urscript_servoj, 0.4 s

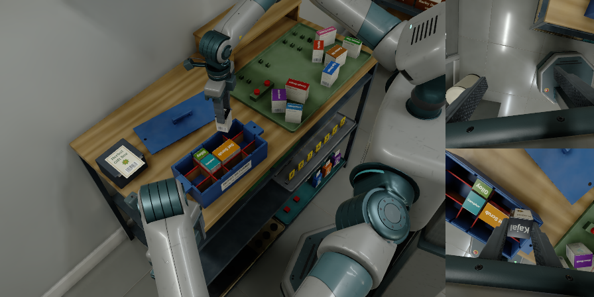R joints 109 20 -106 102 -74 78 69, 568 -42 171, 0 -1 -100, 15 -99 1, 42. L joints 118 82 -90 126 -70 109 -127, 391 450 271, 0 0 -100, 9 -100 0, 128. Torso joints 652. Base. Camera 116 669 1087, 34 -51 -79, -88 -47 -8
servoj([1.9024, 0.3570, -1.8448, 1.7854, -1.2986, 1.3645, 1.2084]) # right
rq_move(171) # right
servoj([2.0573, 1.4283, -1.5792, 2.2012, -1.2265, 1.9061, -2.2252]) # left
rq_move(0) # left
set_torso([0.652])
set_base([0.000, 0.000, 0.0000])

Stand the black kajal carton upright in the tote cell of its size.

servoj([1.9382, 0.1377, -1.8488, 1.7453, -1.2432, 1.3022, 1.7207]) # right
rq_move(176) # right
servoj([2.0591, 1.4269, -1.5779, 2.2002, -1.2241, 1.9076, -2.2242]) # left
set_torso([0.651])
set_base([0.000, 0.000, 0.0006])
